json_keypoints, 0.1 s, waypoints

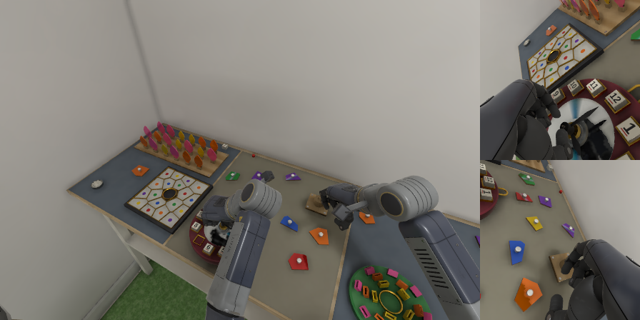R 505 -200 887, 0 1 -100, 91 42 0, 18, tips 16 24 106, 17 70 108, 6 43 74, -10 40 66, -21 39 60. L 478 102 842, 3 6 -100, -40 -92 -6, 8, tips 17 -31 106, 18 -64 108, 7 -43 74, -10 -40 66, -21 -39 59. Base. Camera 116 -15 1413, 74 12 -66, 14 -99 -2
{"right": {"points": [504.4, -200.6, 1006.6, 487.1, -208.0, 886.6, 521.9, -191.9, 886.7], "thumb": [16.4, 23.5, 106.2], "index": [17.4, 70.3, 107.5], "middle": [6.3, 43.3, 73.9], "ring": [-9.9, 40.3, 65.9], "little": [-21.1, 39.4, 59.7]}, "left": {"points": [475.3, 95.1, 961.3, 472.8, 89.3, 840.6, 483.9, 114.9, 842.4], "thumb": [16.9, -30.6, 106.3], "index": [17.9, -63.7, 107.8], "middle": [6.6, -43.4, 73.9], "ring": [-9.7, -40.1, 66.0], "little": [-21.2, -39.4, 59.2]}, "base": [0.0, 0.0, 0.000]}

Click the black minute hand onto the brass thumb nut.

{"right": {"points": [504.7, -200.8, 1006.4, 487.2, -208.3, 886.4, 522.3, -192.1, 886.5], "thumb": [16.5, 23.5, 106.3], "index": [17.6, 70.9, 108.3], "middle": [6.3, 43.0, 72.5], "ring": [-10.0, 40.3, 65.8], "little": [-21.6, 39.2, 58.9]}, "left": {"points": [475.4, 93.8, 950.1, 472.7, 88.9, 829.4, 484.1, 114.6, 831.4], "thumb": [17.9, -29.6, 106.3], "index": [18.1, -63.9, 107.7], "middle": [6.6, -43.4, 74.1], "ring": [-9.8, -40.1, 66.1], "little": [-21.6, -39.5, 58.7]}, "base": [-0.2, 0.4, 0.000]}
